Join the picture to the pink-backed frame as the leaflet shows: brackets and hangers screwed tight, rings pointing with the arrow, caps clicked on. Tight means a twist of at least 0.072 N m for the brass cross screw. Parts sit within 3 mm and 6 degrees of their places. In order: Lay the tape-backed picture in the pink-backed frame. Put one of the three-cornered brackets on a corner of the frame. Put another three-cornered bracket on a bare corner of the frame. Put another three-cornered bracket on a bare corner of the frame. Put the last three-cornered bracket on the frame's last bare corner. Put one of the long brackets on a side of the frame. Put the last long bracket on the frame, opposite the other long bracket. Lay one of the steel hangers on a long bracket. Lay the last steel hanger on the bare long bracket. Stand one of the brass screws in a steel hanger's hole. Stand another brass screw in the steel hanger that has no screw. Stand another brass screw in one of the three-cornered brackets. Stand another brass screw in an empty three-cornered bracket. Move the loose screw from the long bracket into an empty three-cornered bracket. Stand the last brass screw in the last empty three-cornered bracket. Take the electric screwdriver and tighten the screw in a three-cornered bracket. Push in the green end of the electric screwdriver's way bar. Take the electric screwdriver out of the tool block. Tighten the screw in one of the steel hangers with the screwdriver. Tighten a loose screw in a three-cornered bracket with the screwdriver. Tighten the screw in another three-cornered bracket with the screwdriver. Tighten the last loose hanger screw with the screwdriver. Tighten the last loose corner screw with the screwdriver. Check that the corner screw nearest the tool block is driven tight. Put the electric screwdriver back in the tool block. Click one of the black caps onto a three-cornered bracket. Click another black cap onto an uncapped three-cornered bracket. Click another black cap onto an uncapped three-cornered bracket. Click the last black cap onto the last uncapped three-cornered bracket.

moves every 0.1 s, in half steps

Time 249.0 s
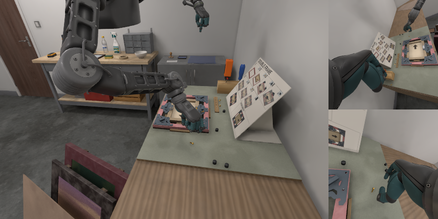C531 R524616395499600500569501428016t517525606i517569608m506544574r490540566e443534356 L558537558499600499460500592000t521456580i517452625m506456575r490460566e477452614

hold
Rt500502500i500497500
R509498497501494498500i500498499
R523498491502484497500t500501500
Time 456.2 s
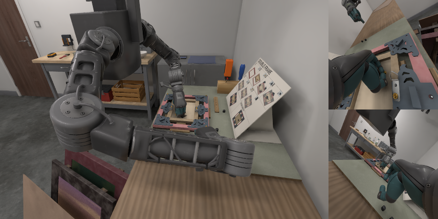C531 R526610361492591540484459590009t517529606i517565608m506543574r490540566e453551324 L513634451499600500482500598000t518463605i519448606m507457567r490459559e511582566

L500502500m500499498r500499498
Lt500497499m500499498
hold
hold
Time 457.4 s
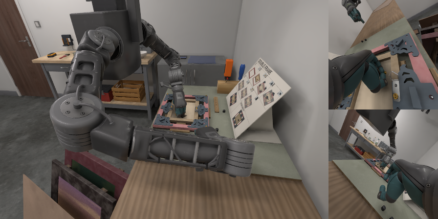C531 R526610361492591540484459590009t517529606i517565608m506543574r490540566e453551324 L513634451499600500482499598000t517463605i519448607m507456564r490459557e511582566

L500488500
L501480496500498500500
L503476488499496502500
L507472471499488502500
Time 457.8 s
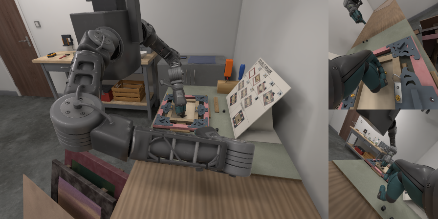C531 R526610361492591540484459590009t517529606i517565608m506543574r490540566e453551324 L513630450499600500480500598000t518462605i519448607m507456564r490459557e512582565

L512474457500478500500
L512482443500470500500
L514488437500464500500
L515492435500462500500
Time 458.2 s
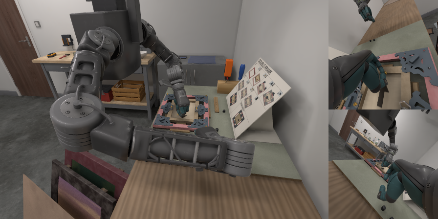C531 R526610361492591540484459590009t517529606i517565608m506543574r490540566e453551324 L516626440498600500462499592000t518462605i519448607m507456564r490459557e513589553

L516494434501462498500
L516496434501462498500
L516498434498460499500
L515500435498460499500e491520414
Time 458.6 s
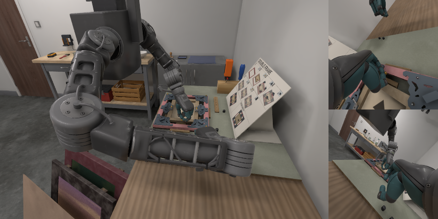C531 R526610361492591540484459590009t517529606i517565608m506543574r490540566e453551324 L519626426498600500437499578000t518462605i519448607m507456564r490459557e511596535

L515502435500462500500
L516502434501462498500t500498500i501504498r500499500
L516504434501462498500
L515506435498462499500
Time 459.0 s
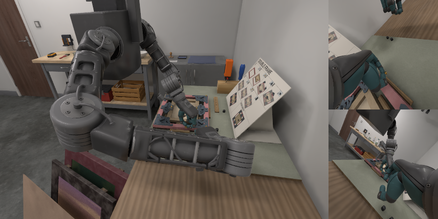C531 R526610361492591540484459590009t517529606i517565608m506543574r490540566e453551324 L522626412498600501418498558000t518462606i519448607m507456564r490458557e508598516

L517510436498462499500e494488416
L514516440500464500500e512472421
L514520444501468498500e521462430
L511522459499478497500e520466449
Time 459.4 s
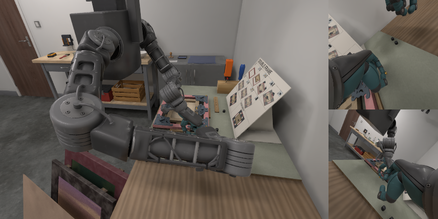C531 R526609361492591540484459590009t517529606i517565608m506543574r490540566e453551324 L525629400498600500406498535000t518462606i520449607m507456564r490458557e509594499

L508522474498486499500e517474468
L504516491e510488485
L501506496500498500500i500502498m500500501
L500500500t500499500m500500502r500501501
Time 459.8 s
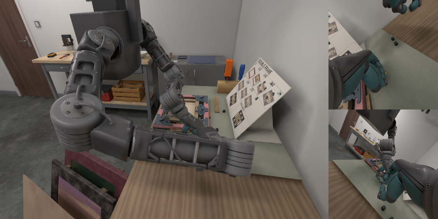C531 R526610361492591540484459590009t517529606i517565608m506543574r490540566e453551324 L526633396498600500404499528000t518462606i519448607m507456564r490458557e511590495

Lm500500503r500501502
hold
Lr500500502
hold
hold
